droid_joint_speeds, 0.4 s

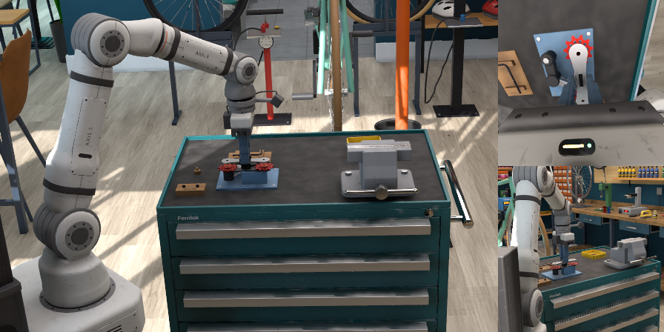R joints 3 15 103 0 62 -137, 541 -24 78, 0 0 -100, -72 -70 0, 18. Torso joints 454. Base. Camera -640 -1465 856, 58 71 -40, 75 -66 -6

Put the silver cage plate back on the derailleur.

[0.00, 0.03, 0.03, 0.00, -0.06, -0.03, 1.00, 0.000, 0.000, 0.000, 0.000]
